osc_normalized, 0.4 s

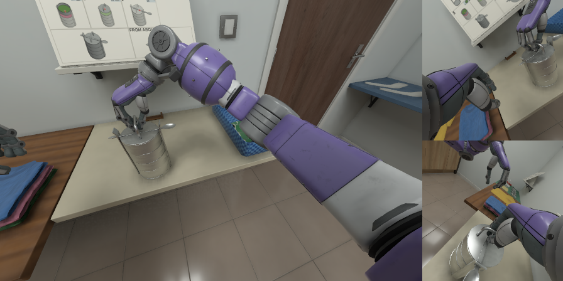R 567 70 1001, -1 14 -99, -8 99 14, 0, tips 15 39 124, 21 51 126, 4 51 125, -13 51 122. L 468 274 1041, 14 -1 -99, -99 9 -14, 24, tips 15 -27 125, 21 -66 125, 4 -66 125, -12 -67 121. Base. Head -19 42. Camera 187 -27 1240, 70 -24 -67, -32 -95 0

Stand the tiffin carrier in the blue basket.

[0.000, 0.000, 0.147, 0.000, 0.000, 0.000, 1.00, 0.014, 0.102, -0.041, -0.005, -0.069, -0.028, 0.000, -0.031, -0.018, 0.000, 0.000, 0.000, 0.000, 0.000, 0.000, 0.000, 0.000, 0.000, 0.51, 0.000, 0.000, 0.000, 0.000, 0.000, 0.000, 0.000, 0.000, 0.000, 0.000, 0.000, 0.000, 0.000, 0.000, 0.000, 0.000, 0.000]
